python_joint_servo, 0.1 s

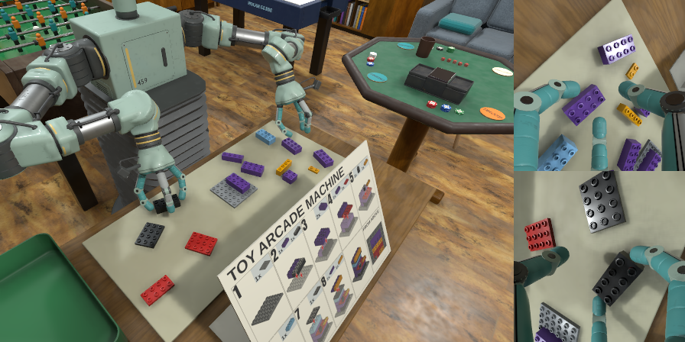R joints 92 50 -94 135 -161 119 66, 468 -245 40, 48 -19 -85, -80 30 -52, 77, tips 0 -46 147, 41 23 147, -41 23 147. L joints 77 47 -66 119 -154 108 22, 555 205 81, 54 -9 -84, 83 -13 55, 50, tips 0 33 147, 29 -17 146, -28 -16 146. Torso joints 245. Base. Camera 957 -500 656, -45 56 -69, 75 66 5
right.servo_j([1.611, 0.864, -1.648, 2.364, -2.812, 2.070, 1.146])
right.gripper.move(0.077)
right.move_thumb(0.000, -0.046, 0.147)
right.move_index(0.041, 0.023, 0.147)
right.move_middle(-0.041, 0.023, 0.147)
left.servo_j([1.345, 0.825, -1.159, 2.080, -2.689, 1.882, 0.389])
left.gripper.move(0.050)
left.move_thumb(0.000, 0.033, 0.147)
left.move_index(0.029, -0.017, 0.146)
left.move_middle(-0.028, -0.016, 0.146)
torso.move(0.245)
base.move(0.000, 0.000, 0.000)

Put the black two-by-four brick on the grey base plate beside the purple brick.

right.servo_j([1.603, 0.865, -1.651, 2.365, -2.820, 2.066, 1.151])
right.gripper.move(0.066)
right.move_thumb(0.000, -0.041, 0.146)
right.move_index(0.034, 0.019, 0.146)
right.move_middle(-0.034, 0.019, 0.146)
left.servo_j([1.347, 0.825, -1.158, 2.079, -2.688, 1.882, 0.388])
left.move_index(0.029, -0.017, 0.147)
left.move_middle(-0.029, -0.016, 0.146)
